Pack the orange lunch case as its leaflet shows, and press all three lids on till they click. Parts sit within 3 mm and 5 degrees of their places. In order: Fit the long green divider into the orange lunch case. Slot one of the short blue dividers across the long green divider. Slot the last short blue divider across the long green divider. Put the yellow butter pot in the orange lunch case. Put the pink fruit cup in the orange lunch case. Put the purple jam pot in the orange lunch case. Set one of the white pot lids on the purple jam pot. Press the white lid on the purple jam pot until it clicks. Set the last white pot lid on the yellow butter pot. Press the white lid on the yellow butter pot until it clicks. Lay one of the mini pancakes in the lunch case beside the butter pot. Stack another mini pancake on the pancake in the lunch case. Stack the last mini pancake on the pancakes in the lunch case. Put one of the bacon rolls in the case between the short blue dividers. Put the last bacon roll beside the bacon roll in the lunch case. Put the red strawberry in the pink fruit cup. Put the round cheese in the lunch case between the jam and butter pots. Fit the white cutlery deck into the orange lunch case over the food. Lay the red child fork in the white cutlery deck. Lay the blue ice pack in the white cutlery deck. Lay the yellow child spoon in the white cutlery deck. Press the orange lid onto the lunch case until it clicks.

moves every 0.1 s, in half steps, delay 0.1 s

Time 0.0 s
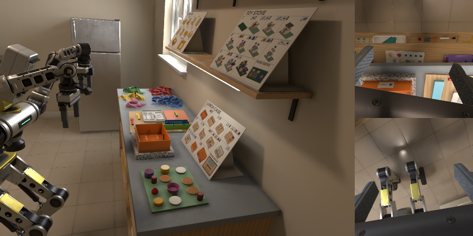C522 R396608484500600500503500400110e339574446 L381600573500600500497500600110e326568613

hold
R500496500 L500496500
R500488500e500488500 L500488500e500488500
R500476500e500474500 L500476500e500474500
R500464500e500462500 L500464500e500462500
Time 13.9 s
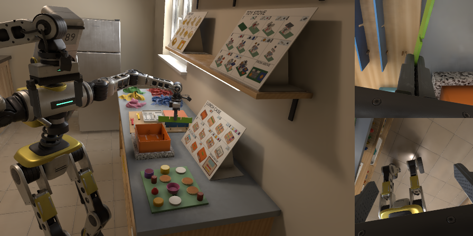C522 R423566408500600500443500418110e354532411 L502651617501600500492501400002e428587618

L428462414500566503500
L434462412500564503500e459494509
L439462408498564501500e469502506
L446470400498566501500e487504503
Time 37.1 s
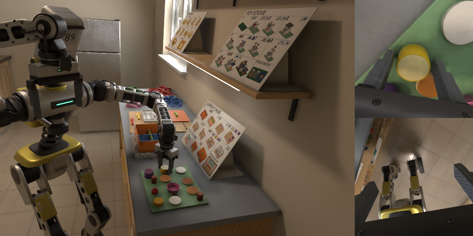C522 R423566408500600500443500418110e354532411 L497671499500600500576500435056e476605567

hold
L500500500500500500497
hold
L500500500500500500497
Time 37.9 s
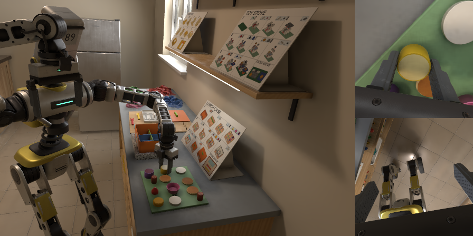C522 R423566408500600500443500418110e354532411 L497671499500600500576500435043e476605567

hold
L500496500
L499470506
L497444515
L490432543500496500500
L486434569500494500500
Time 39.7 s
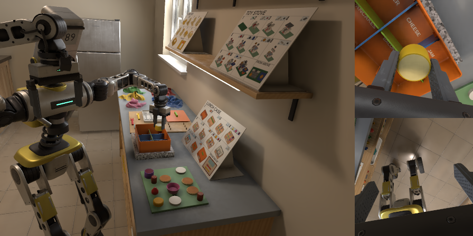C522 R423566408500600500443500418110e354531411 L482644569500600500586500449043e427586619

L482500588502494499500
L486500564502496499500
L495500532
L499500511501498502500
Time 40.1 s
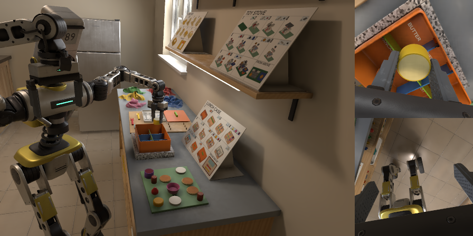C522 R423566408500600500443500418110e354531411 L478644586501600500588499452043e415584621

L500500500
hold
L502502499
L502518499
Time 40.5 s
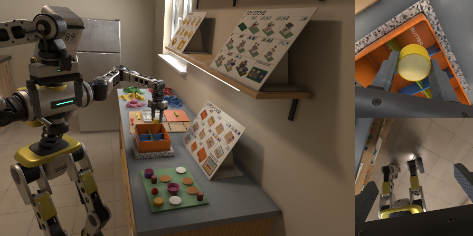C522 R423566408500600500443500418110e354531411 L478644586500600500588500453043e416583621

L502536499
L500550500e509506498
L500556500e506508501
L500558500
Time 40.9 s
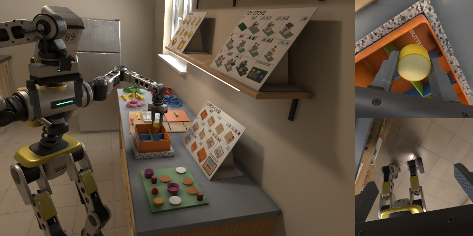C522 R423566408500600500443500418110e354532411 L479653586500600500588500453043e417584621

L500558500
L500550500
L500538500
L500528500
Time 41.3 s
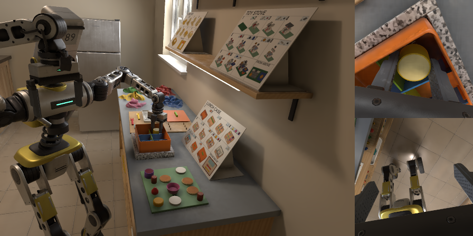C522 R423566408500600500443500418110e354532411 L479664586500600500588500453043e421584620

L500520500
hold
L500502500
hold
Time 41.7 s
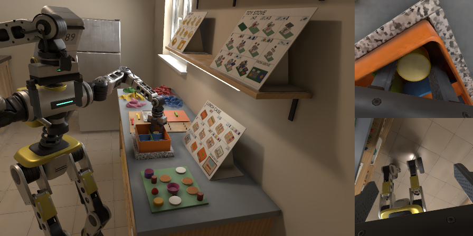C522 R423566408500600500443500418110e354532411 L479668586500600500588500453043e422584620

hold
L500500500500500500505
hold
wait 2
L500484500
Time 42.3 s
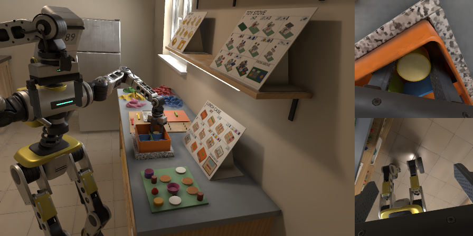C522 R423566408500600500443500418110e354532411 L479668586500600500588500453048e422584620

L500454500e482502503
L500428500e472502506
L499416498
L504420482
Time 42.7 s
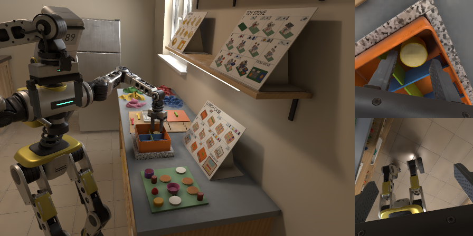C522 R423566408500600500443500418110e354532411 L479654586500600500588500453048e417584621

L510432451498500501500
L519454420497500502500
L526480394497498502500
L528498380497498502522
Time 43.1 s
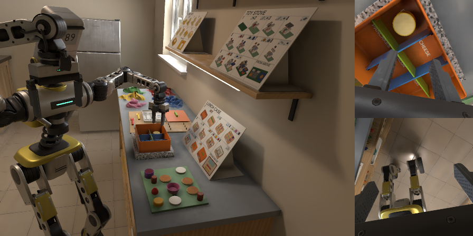C522 R423566408500600500443500418110e354532411 L482644570499600499588500453048e429585618

L527504375496498501500
L527508375496498501500
L528514377494498502500
L528518380
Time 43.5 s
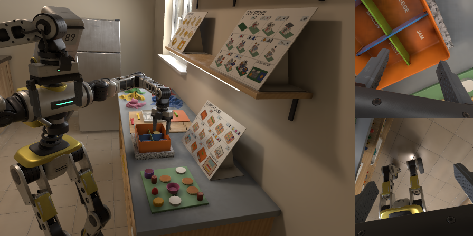C522 R423566408500600500443500418110e354532411 L489645543498600496589500455070e451590606

L528522380496498501500e587522417
L528524380496498501500e577518413
L528524380496498501500
L525526379496498501500
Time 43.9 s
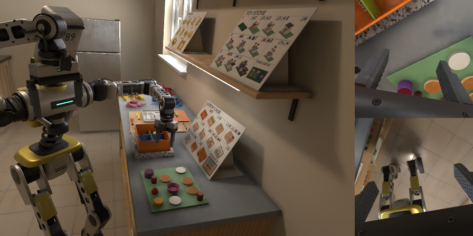C522 R423566408500600500443500418110e354531411 L495650517496600493590500456070e469595587

L528526380496498501500
L528526380496498501500
L528526380496498501500
L528526380496498501500
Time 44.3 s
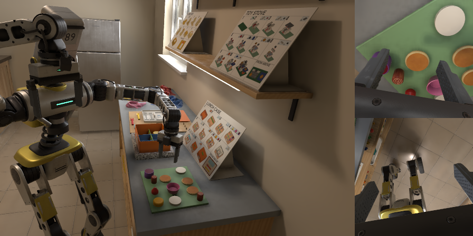C522 R423566408500600500443500418110e354531411 L501656491495599491591500458070e478600563

L527526381496498501500
L525522395496498501500
L521518416
L514512446497500500500
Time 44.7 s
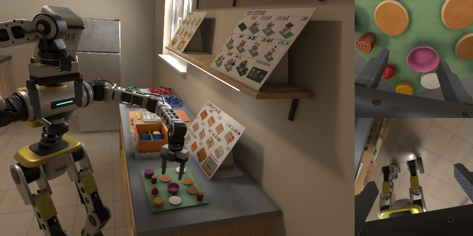C522 R423566408500600500443500418110e354531411 L506661468494599488591501459070e479603540

L508506478
hold
L501500502499500498500
hold
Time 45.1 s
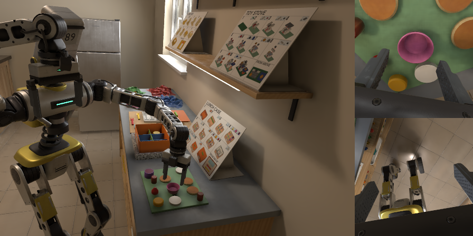C522 R423566408500600500443500418110e354531411 L507661465494599487591500459070e478604537

hold
L501522502
L502544503
L501544502
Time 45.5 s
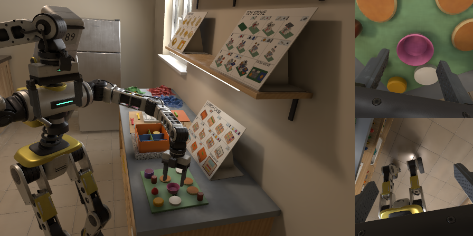C522 R423566408500600500443500418110e354531411 L507666465494599487591500459070e478606536

L502530499
hold
L500504500500500500497
L501500502500500500496
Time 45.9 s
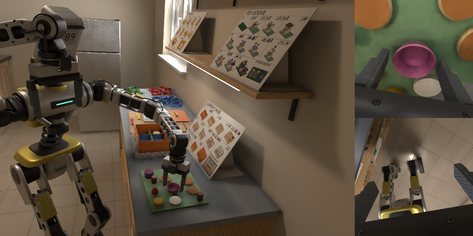C522 R423566408500600500443500418110e354531411 L507670465494599487591500459068e477607536

hold
L500500500500500500497
hold
L500500500500500500497
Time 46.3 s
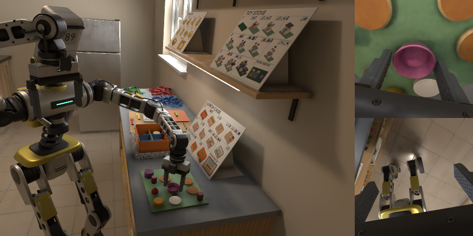C522 R423566408500600500443500418110e354531411 L507670465494599487591500459063e477607536

hold
L500500500500500500497
hold
hold
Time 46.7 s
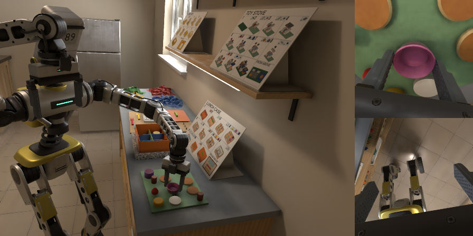C522 R423566408500600500443500418110e354531411 L507670465494599487591500459058e477607536

L498494501
L496468508
L490440520
L476438551
L459452585e507476604
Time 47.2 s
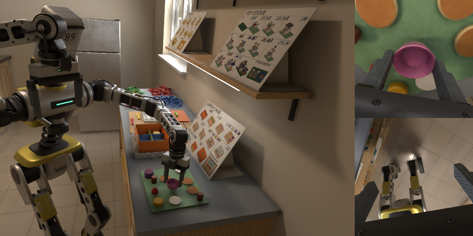C522 R423566408500600500443500418110e354531411 L506662468495599487591500459058e479603544

L451464604e498474621
L446470610e486480619
L445472608
L446472610
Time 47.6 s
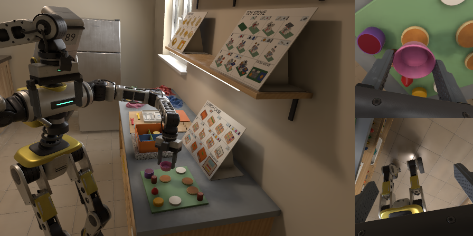C522 R423566408500600500443500418110e354532411 L495654491495599487591499459058e476599570

L446472610
L446472610
L446474610
L445476611
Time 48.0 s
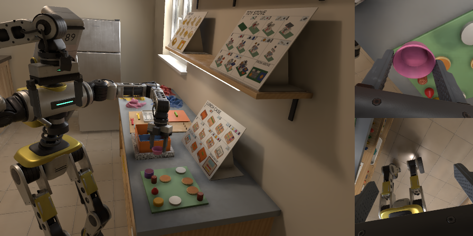C522 R423566408500600500443500418110e354532411 L483648514495599487591499459058e464594593

L445480611
L447484607
L456492590
L467498566
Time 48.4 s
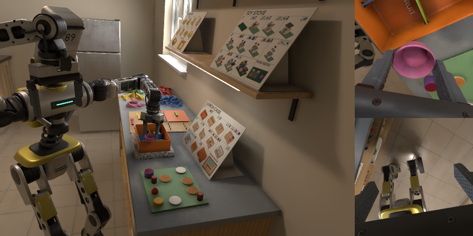C522 R423566408500600500443500418110e354532411 L472643537495599487591499459058e443588612

L483500536
hold
hold
hold
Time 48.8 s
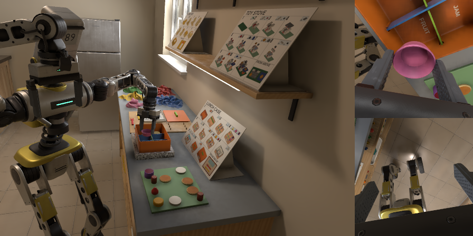C522 R423566408500600500443500418110e354532411 L469643544494599487591500459058e438587614

L501520502
L501538502
L503550500
L502556499
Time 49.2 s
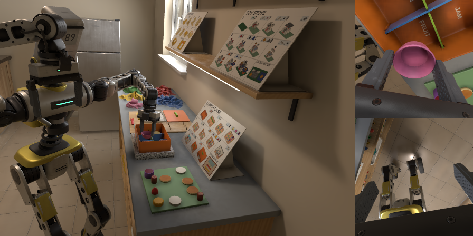C522 R423566408500600500443500418110e354532411 L469649544494599487591500459058e439587614

L500560500
L500558500
L500548500
L500536500
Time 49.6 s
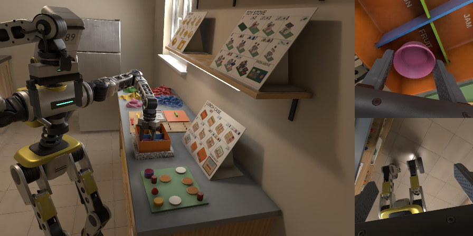C522 R423566408500600500443500418110e354532411 L469661544494599487591500459058e442587612

L500526500
L500518500
L500510500
hold
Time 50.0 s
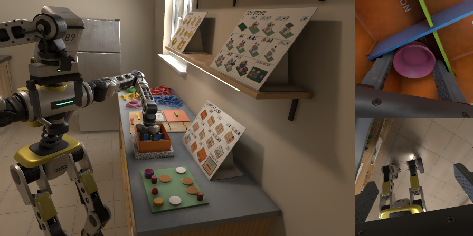C522 R423566408500600500443500418110e354532411 L469667544494599487591500459058e443588612

hold
L500500500500498500504
hold
hold
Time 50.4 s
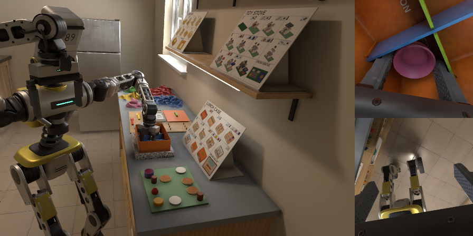C522 R423566408500600500443500418110e354532411 L469667544494599487591500459062e443588612

hold
L500484500
L500458500e484500512
L500434500
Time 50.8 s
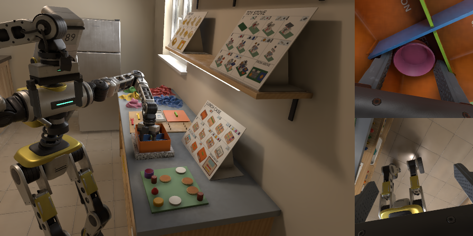C522 R423566408500600500443500418110e354532411 L469663544494599487592500460062e441588613

L500422500
L503424488500510500500
L506432465502524499500
L509456440504540499500
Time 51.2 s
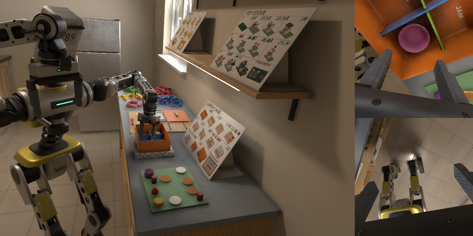C522 R423566408500600500443500418110e354532411 L469646540494599488588499452062e442588612

L513490416506554498500
L516516404506564495497
L518532400505566494500
L518540400502566493500e579528396
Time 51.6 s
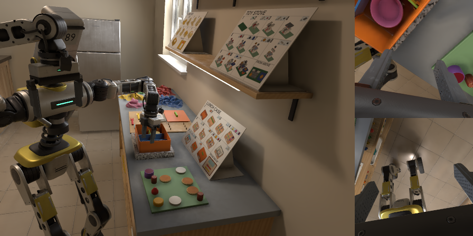C522 R423566408500600500443500418110e354532411 L473648521493600496558501419059e464595594

L517544398502566493497e566524396
L518544400501566492500
L517542401501564492500
L515538412499556493500
